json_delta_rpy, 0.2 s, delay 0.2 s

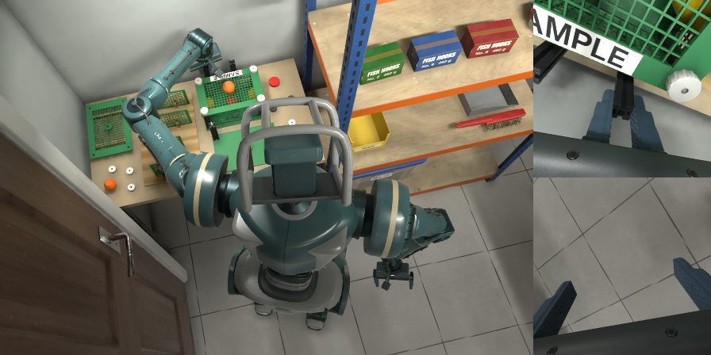R 56 -375 435, -29 -25 -92, -7 97 -24, 110. L 580 400 900, 21 15 -97, -58 81 0, 19. Base. Camera -313 -57 2205, 37 12 -92, 19 -98 -5

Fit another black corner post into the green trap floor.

{"left": {"position": {"x": 0.1, "y": -0.2, "z": 31.2}, "grip": 0.09}}
